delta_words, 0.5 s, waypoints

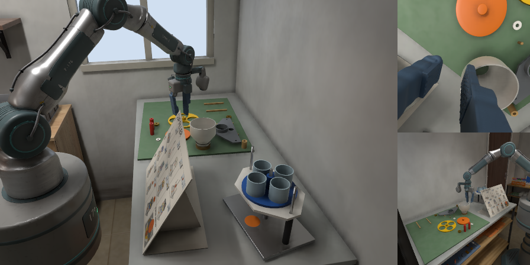R -68 547 1163, 0 100 -1, 86 0 52, 30. Base. Camera 733, -1 49 87, 100 1 0

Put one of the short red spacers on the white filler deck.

R left 118 down 29 away 91 cw 7 B500500500
